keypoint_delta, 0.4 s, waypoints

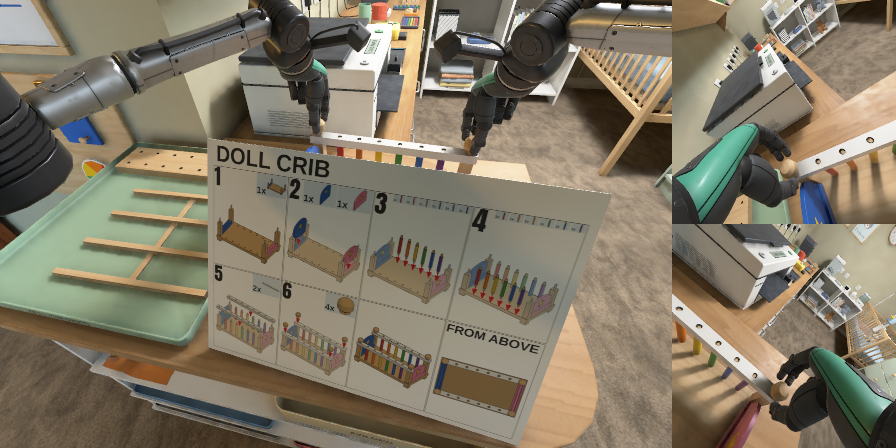R 228 293 483, 0 100 -2, 17 2 99, 32, tips 16 23 124, 24 71 126, 6 70 125, -10 42 60, -22 40 54. L -47 290 570, 1 100 1, -14 1 -99, 31, tips 16 -24 124, 23 -70 125, 7 -71 126, -10 -41 59, -22 -41 53. Base. Head 11 34. Camera 453, -3 71 70, 100 4 0

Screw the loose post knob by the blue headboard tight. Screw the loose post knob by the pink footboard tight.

R502500500538502506458500498t500501500i500500500r500498505l500499504 L501500502539499503461501493t500500500i500499500m500500500r500501506l501502505 B500500500
